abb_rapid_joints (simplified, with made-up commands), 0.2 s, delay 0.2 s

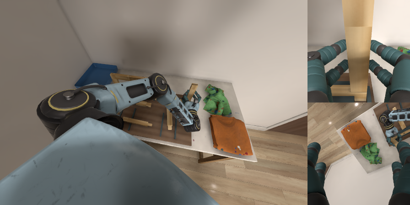R joints 163 17 -137 68 -25 109 122, 411 -159 616, 0 0 -100, 0 100 0, 112, tips 19 -66 131, 19 66 131, -19 66 131, -19 -66 131. L joints 69 4 -128 71 2 -104 -136, 583 135 135, 86 51 0, 51 -86 -2, 27, tips 19 21 130, 19 -22 130, -19 -21 130, -19 21 130. Torso joints 773. Base. Head 41 56. Camera 107 46 661, 42 36 -83, 65 -76 0
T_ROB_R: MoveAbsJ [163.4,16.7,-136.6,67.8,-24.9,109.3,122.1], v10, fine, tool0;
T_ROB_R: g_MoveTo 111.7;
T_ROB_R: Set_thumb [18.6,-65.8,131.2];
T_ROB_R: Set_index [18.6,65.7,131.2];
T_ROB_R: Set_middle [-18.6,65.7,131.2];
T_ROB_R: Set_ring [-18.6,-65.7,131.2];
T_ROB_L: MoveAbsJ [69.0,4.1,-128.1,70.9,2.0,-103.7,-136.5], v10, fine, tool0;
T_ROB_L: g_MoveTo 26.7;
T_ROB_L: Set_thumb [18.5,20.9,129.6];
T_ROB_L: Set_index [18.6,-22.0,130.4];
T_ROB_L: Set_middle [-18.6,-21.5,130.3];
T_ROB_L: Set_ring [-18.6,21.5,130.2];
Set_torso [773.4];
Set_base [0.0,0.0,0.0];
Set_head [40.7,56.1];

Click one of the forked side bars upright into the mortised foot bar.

T_ROB_R: MoveAbsJ [162.5,16.2,-136.6,66.6,-25.0,109.5,121.6], v30, fine, tool0;
T_ROB_L: MoveAbsJ [67.7,3.3,-128.3,68.3,1.8,-102.2,-136.1], v60, fine, tool0;
T_ROB_L: g_MoveTo 11.7;
T_ROB_L: Set_thumb [18.7,-10.1,113.6];
T_ROB_L: Set_index [18.6,24.0,99.4];
T_ROB_L: Set_middle [-18.6,23.4,98.4];
T_ROB_L: Set_ring [-18.6,-23.2,100.3];
Set_base [0.0,-0.1,0.0];
Set_head [40.5,56.0];
